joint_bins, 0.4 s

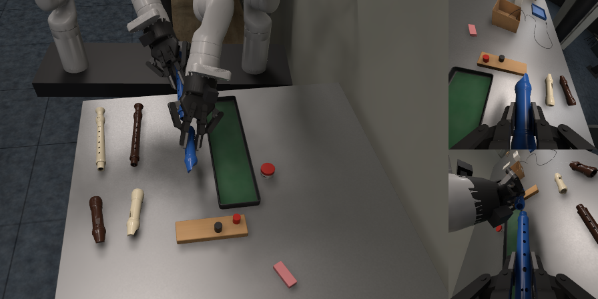R joints 53 19 -6 119 -74 -26 13, 462 84 1004, 70 38 -60, 0 -84 -54, 19. L joints 37 25 19 110 -140 1 100, 653 124 980, 72 -16 -68, 14 -92 36, 23. Camera 1277 170 1649, -66 3 -75, 2 100 3

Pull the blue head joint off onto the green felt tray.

128 128 128 128 128 128 128 1 177 143 207 140 133 140 146 0
